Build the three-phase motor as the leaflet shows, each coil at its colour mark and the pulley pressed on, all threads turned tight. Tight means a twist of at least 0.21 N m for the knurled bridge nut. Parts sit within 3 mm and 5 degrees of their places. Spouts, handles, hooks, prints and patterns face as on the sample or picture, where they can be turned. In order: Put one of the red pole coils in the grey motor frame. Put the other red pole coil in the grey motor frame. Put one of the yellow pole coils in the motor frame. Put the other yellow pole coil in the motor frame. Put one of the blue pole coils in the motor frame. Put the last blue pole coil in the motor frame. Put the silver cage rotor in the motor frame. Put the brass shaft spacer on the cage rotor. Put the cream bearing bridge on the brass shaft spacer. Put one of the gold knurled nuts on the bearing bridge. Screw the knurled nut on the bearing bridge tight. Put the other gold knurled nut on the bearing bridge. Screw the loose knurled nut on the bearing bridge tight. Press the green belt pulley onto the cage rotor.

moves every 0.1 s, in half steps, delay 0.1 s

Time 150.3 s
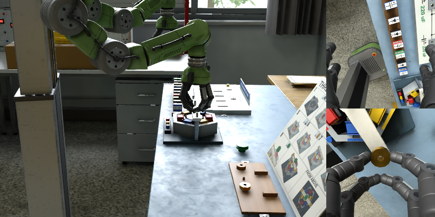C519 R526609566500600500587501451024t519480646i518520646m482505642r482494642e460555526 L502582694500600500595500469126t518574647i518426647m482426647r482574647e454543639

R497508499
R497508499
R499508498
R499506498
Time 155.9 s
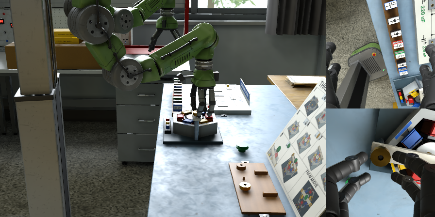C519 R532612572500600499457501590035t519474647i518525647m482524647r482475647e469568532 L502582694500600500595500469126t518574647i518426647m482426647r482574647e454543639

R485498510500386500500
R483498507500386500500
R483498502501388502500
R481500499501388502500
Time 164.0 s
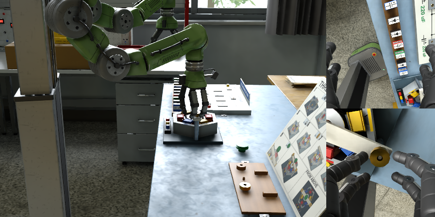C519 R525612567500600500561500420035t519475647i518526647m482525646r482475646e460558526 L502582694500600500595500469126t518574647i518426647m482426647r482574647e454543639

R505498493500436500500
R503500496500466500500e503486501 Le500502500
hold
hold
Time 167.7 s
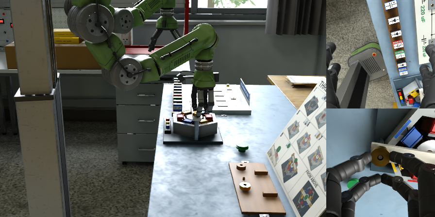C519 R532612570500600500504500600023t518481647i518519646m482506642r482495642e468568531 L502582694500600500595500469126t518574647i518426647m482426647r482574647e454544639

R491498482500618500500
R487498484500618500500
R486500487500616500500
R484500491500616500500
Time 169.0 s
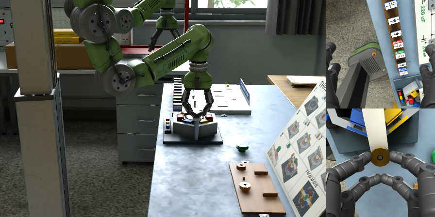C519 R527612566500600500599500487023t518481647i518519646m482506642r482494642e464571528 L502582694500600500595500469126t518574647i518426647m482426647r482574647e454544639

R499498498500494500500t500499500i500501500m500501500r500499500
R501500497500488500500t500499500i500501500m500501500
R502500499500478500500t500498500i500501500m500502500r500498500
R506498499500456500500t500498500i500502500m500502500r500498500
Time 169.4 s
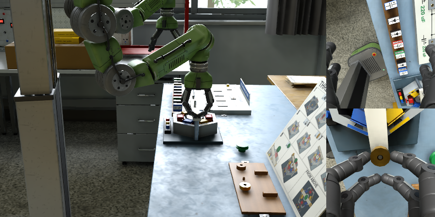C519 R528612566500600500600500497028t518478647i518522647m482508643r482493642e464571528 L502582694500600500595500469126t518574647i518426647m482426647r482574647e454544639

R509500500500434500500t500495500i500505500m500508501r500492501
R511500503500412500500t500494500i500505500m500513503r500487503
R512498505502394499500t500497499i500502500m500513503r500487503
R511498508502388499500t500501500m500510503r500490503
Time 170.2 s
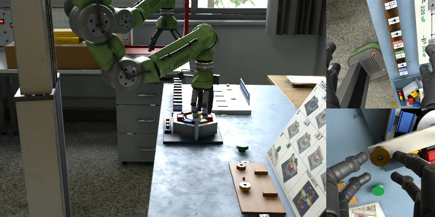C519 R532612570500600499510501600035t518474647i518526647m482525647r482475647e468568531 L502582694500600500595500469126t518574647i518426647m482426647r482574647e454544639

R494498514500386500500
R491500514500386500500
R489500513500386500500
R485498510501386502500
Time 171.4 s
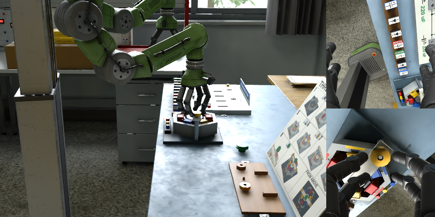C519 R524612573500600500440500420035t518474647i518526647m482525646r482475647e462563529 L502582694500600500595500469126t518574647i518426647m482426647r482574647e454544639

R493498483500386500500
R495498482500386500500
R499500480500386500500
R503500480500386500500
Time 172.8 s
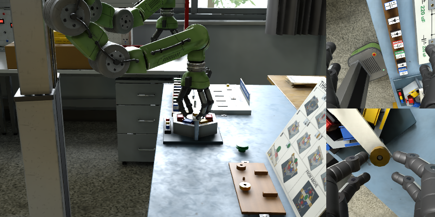C519 R525612566500600500580500440035t518475647i518526647m482525646r482475647e460557526 L502582694500600500595500469126t518574647i518426647m482426647r482574647e454544639

R497500499t500509500i500491500m500492500r500505500
Rt500506500i500493500m500490500r500505500
Rt500501500i500495500m500495500r500505500
Ri500500499m500496500r500505500
Rt500503499i500497499m500499500r500502500
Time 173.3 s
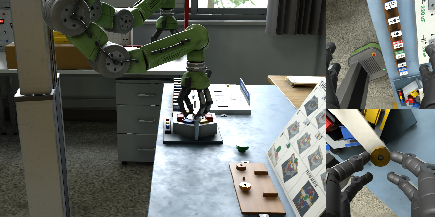C519 R525612567500600500580500440027t518478647i518521647m482517646r482481647e460557526 L502582694500600500595500469126t518574647i518426647m482426647r482574647e454544639

Rt500509497i500489496m500491497r500508497
Rt500515495i500480493m500484493r500516493
R497498499500502500500t500519493i500474490m500479491r500520491
R497498499500516500500i500475490m500486493
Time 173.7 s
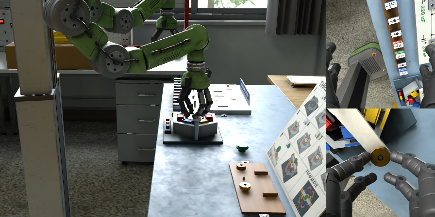C519 R525612567500600500580500440024t518480647i518520647m482506642r482492643e460557526 L502582694500600500595500469126t518574647i518426647m482426647r482574647e454544639

R496498500500532500500
R493498504499556498500t500518493i500475490
R490498507499576498500
R491498509502594499500
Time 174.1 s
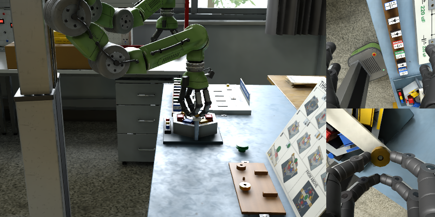C519 R524612568500600499557499418024t518480647i518520647m482505642r482493642e460559526 L502582694500600500595500469126t518574647i518426647m482426647r482574647e454544639

R493500513502608499500
R497500515500614500500
R501498515500614500500
R503498514500614500500
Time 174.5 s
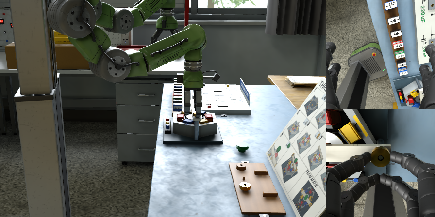C519 R524612571500600500480500402024t518480647i518520647m482505642r482493642e462562528 L502582694500600500595500469126t518574647i518426647m482426647r482574647e454544639

R507500512500614500500
R510500510500614500500
R511498508500614500500
R514498504501614497500
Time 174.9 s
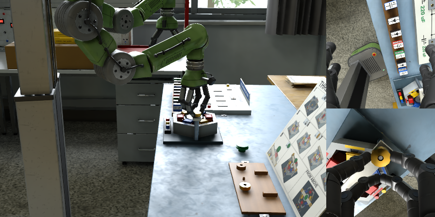C519 R526613574500600499413499451024t518480647i518520647m482505642r482493642e465564530 L502582694500600500595500469126t518574647i518426647m482426647r482574647e454544639

R514500501499614498500
R514498497500616500500
R515498494500616500500
R513498491500614500500
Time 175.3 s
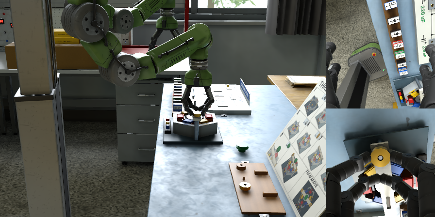C519 R529613574500600499406500535024t518480647i518520647m482505642r482493642e468566532 L502582694500600500595500469126t518574647i518426647m482426647r482574647e454544639

R511498487502614499500
R508498485499614498500
R505500484500614500500
R502500483500614500500
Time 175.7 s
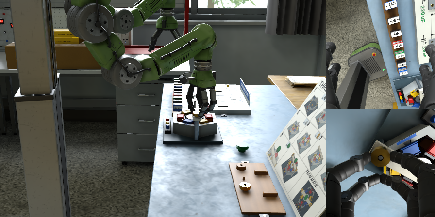C519 R532613571500600499465500594024t518480647i518520647m482505642r482493642e468568531 L502582694500600500595500469126t518574647i518426647m482426647r482574647e454544639

R500498482500614500500
R495498482500614500500
R492500484499614498500
R488500486499614498500
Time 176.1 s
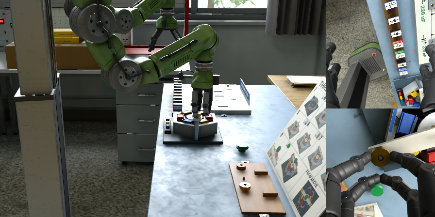C519 R532613568500600500549500587024t518480647i518520647m482505642r482493642e467570530 L502582694500600500595500469126t518574647i518426647m482426647r482574647e454544639

R486498487500614500500
R484498491500614500500
R483500493500608500500
R486500496500582500500
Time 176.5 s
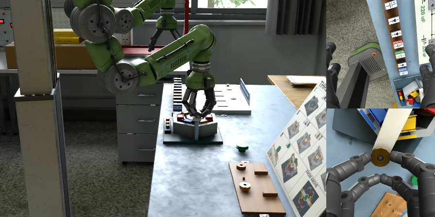C519 R529613566500600499598500521024t518480647i518520647m482505642r482493642e464571529 L502582694500600500595500469126t518574647i518426647m482426647r482574647e454544639

R492498498500550500500
R495498498500524500500
hold
hold
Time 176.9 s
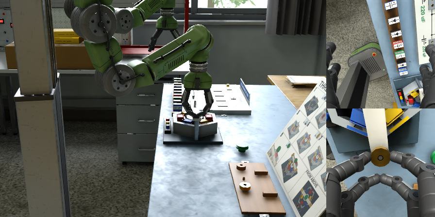C519 R527613566500600499599500487024t518480647i518520647m482505642r482493642e464572528 L502582694500600500595500469126t518574647i518426647m482426647r482574647e454544639

Rt500514495i500481493m500492497r500508497
R499500498500496500500t500505499i500493498m500497499r500503499
R501500497500488500500t500499500i500501500m500501500r500499500
R503498496502476499500t500499500i500501500r500499500
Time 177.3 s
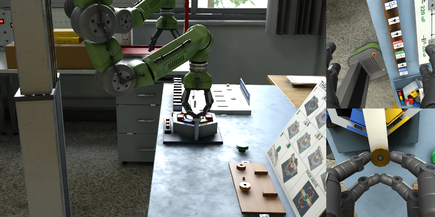C519 R528613566500600499600500492026t518479647i518521647m482506642r482492643e464571528 L502582694500600500595500469126t518574647i518426647m482426647r482574647e454544639

R505500497500456500500t500498500i500502500m500502500r500498500
R509500500500434500500t500498500i500502500m500502500r500498500
R511498503500412500500t500495500i500505500m500508501r500492501
R512500505500398500500t500497500i500504500m500514503r500488503
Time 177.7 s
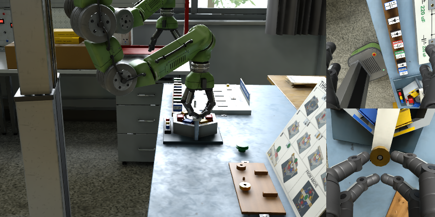C519 R530613566500600499592500538032t518476647i518524647m482509643r482489643e465571529 L502582694500600500595500469126t518574647i518426647m482426647r482574647e454544639

R512500510500392500500i500502500m500514504r500488503
R508498511500390500500t500500499m500511502r500491502
R507498512500390500500m500506501
R505498513500390500500m500504501r500497501
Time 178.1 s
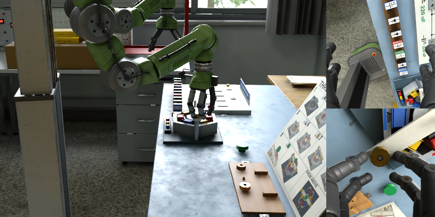C519 R532613569500600499535501594035t518474647i518526647m482523646r482477646e468569531 L502582694500600500595500469126t518574647i518426647m482426647r482574647e454544639

R500498513500390500500r500498501
R497498515501390502500
R492500515501392502500r500499500
R490500512502392499500
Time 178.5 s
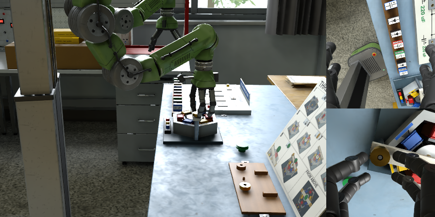C519 R532613572499600499454500589035t518474646i518526647m482525647r482475647e469567532 L502582694500600500595500469126t518574647i518426647m482426647r482574647e454544639

R487498509502390499500
R484498508500390500500
R484500504500390500500
R483500502500390500500
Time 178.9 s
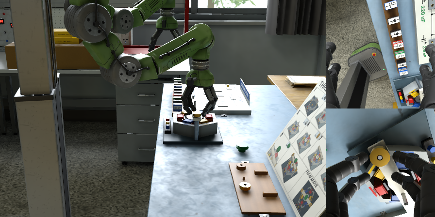C519 R529613574500600500403500526035t518474646i518526647m482525647r482475646e467566531 L502582694500600500595500469126t518574647i518426647m482426647r482574647e454544639

R481498499500390500500
R482498496500390500500
R484500491500392500500
R484500488500392500500
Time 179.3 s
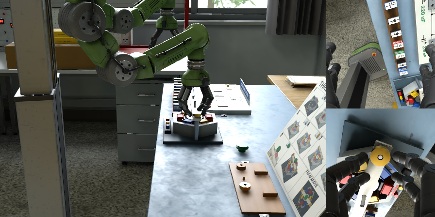C519 R525613574500600499416500446035t518474646i518526647m482525647r482475646e464564530 L502582694500600500595500469126t518574647i518426647m482426647r482574647e454544639

R488498486500390500500
R490498485501390502500
R493500483501390502500
R495500482500390500500
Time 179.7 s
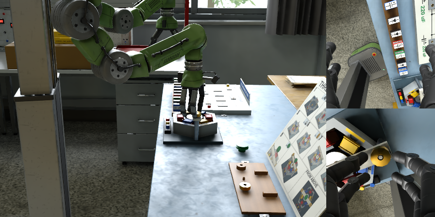C519 R524613571500600500483500401035t518474646i518526647m482525647r482475646e461562527 L502582694500600500595500469126t518574647i518426647m482426647r482574647e454544639

R500498482500392500500
R503498480500394500500
R503500485500414500500
R504500491500438500500
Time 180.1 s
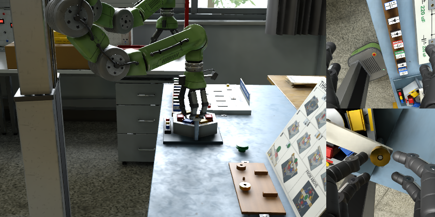C519 R524613568500600499555500417035t518474646i518526647m482525647r482475646e460559526 L502582694500600500595500469126t518574647i518426647m482426647r482574647e454544639

R502498495500466500500
hold
hold
hold
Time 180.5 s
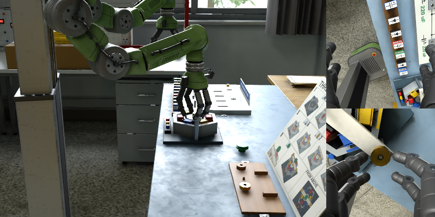C519 R524613567500600499567500426035t518474646i518526647m482525647r482475646e460559526 L502582694500600500595500469126t518574647i518426647m482426647r482574647e454544639

R499500498t500504500i500494499m500495500r500505500
hold
Rt500504500i500494500m500495500r500505500
Rt500504500i500495500m500495500r500505500
Rt500504500i500501500m500495500r500505500
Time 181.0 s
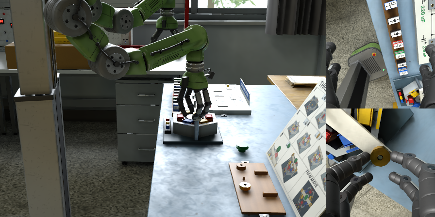C519 R525613567500600499567500426026t518479647i518521647m482520647r482480647e460559526 L502582694500600500595500469126t518574647i518426647m482426647r482574647e454544639

Rt500499500m500495500r500505500
Rm500495500r500505500
Rm500495500r500505500
Rm500494500r500505500
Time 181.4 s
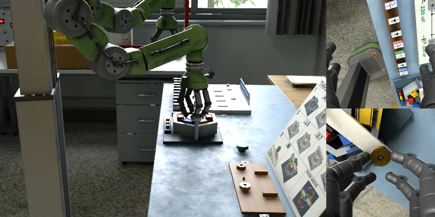C519 R525613567500600499567500426029t518478647i518522647m482514647r482486647e460559526 L502582694500600500595500469126t518574647i518426647m482426647r482574647e454544639

Rm500494500r500505500
Rm500494500r500505500
Rm500494500r500505500
Rr500505500
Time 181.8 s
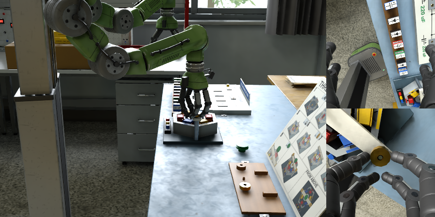C519 R525613567500600499567500426029t518478647i518522647m482507647r482492647e460559526 L502582694500600500595500469126t518574647i518426647m482426647r482574647e454544639

Rt500508498i500489497m500489495r500510496
Rt500523491i500468486m500470481r500529482
Rt500502500i500496499m500494498r500506498
Rt500516494i500477490m500475486r500525486
Rt500529485i500460476m500460469r500540470
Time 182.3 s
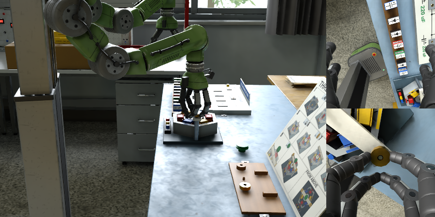C519 R525613567500600499567500426024t518480646i518520646m482505647r482494647e460559526 L502582694500600500595500469126t518574647i518426647m482426647r482574647e454544639

Rt500536479i500452466m500453457r500547458
hold
R499498498502506499500t500535479i500452466m500453457r500547458
R498498501502518499500
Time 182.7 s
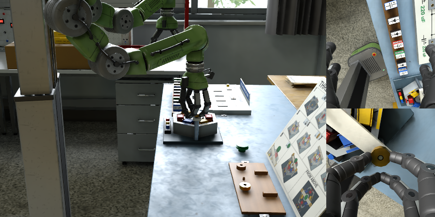C519 R524613567500600499567500426021t518482646i518519646m482504646r482495646e460559526 L502582694500600500595500469126t518574647i518426647m482426647r482574647e454544639

R496498502500536500500
R494498506500556500500
R496498509499578498500
R496498514499596498500
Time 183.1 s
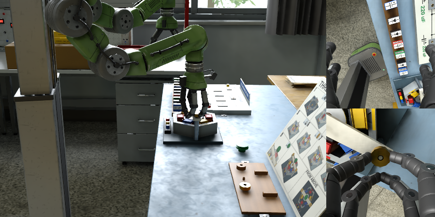C519 R524613568500600500538500408021t518482645i518519645m482504646r482495646e460560527 L502582694500600500595500469126t518574647i518426647m482426647r482574647e454544639

R499498514500606500500
R501498515502610499500
R505498513502610499500
R508498511500610500500
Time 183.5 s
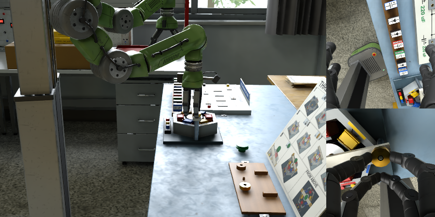C519 R524613572500600500461500408021t518482645i518519646m482504646r482495646e462563528 L502582694500600500595500469126t518574647i518426647m482426647r482574647e454544639

R510498510500612500500
R513498507499612498500
R514498504499610498500
R514498501500610500500
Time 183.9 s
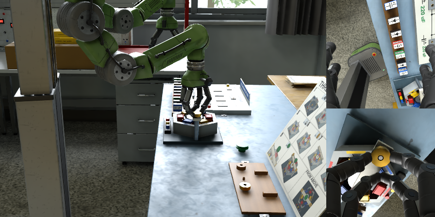C519 R527613574500600499405500468021t518482645i518519646m482504646r482495646e465565531 L502582694500600500595500469126t518574647i518426647m482426647r482574647e454544639

R514498497502610499500
R515498494500610500500
R513498491500610500500
R511498487499610498500
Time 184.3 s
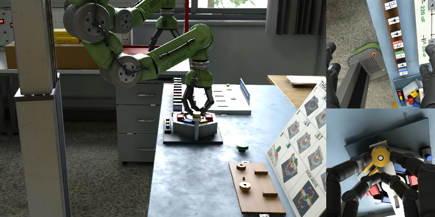C519 R530613574499600500412500548021t518482645i518519646m482504646r482495646e468567532 L502582694500600500595500469126t518574647i518426647m482426647r482574647e454544639

R509498486499610498500
R505498484500610500500
R502498483500612500500
R500498482500612500500
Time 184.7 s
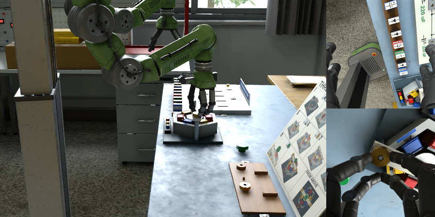C519 R532613571500600500477500597021t518482645i518519646m482504646r482495646e468568531 L502582694500600500595500469126t518574647i518426647m482426647r482574647e454544639

R496498484500604500500
R494498485500592500500
R493498488500580500500
R493498490500566500500
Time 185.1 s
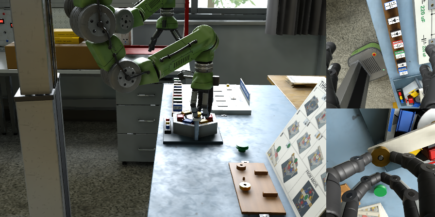C519 R532613568500600500549500587021t518482645i518519646m482504646r482495646e467570530 L502582694500600500595500469126t518574647i518426647m482426647r482574647e454544639

R494498492500554500500
R494498494500544500500
R495498496500538500500
R495498496500532500500
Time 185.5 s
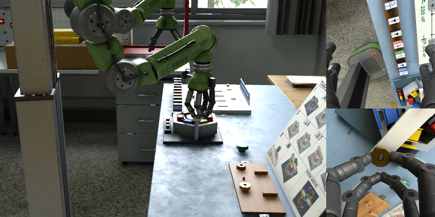C519 R531613567500600500578500563021t517482645i518519646m482504646r482495646e466570529 L502582694500600500595500469126t518574647i518426647m482426647r482574647e454544639

R495496496500524500500
R498498496500518500500
R498498496500512500500
R499498498500500500500
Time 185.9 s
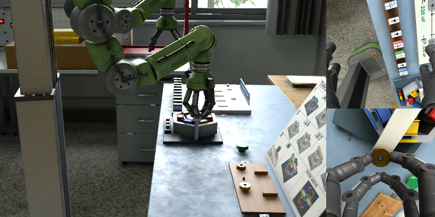C519 R530613566500600500587500550022t517482645i518519646m482504646r482495646e465571529 L502582694500600500595500469126t518574647i518426647m482426647r482574647e454544639

R499500498
Ri499452467
Ri499452467
Ri499452467
Rt502532482i498455471m500456462r500544463
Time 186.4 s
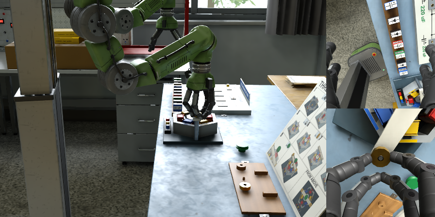C519 R530613566500600500586500552022t517481646i518519646m482504647r482495646e466571529 L502582694500600500595500469126t518574647i518426647m482426647r482574647e454544639

R499498498t501515494i499477491m500477487r500523487
Rt500499500i500499500m500499500r500501500
R499496498i500501500m500501500r500499500
Rt500499500i500501500m500501500r500499500
R496490497t500499499i500501499m500501499r500499499
R498482496t500497499i500503499m500503499r500497499
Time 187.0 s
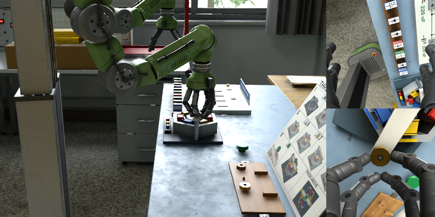C519 R530612566500600500586500551028t517479646i518522646m482507647r482492647e466570529 L502582694500600500595500469126t518574647i518426647m482426647r482574647e454544639

R505478488t501490500i500510500m500514499r500486500
R515476476t501490501i500511501m500521500r500480500
R528482460500484500500t501494501i500506501
R540494443500462500500t501499501i500501500
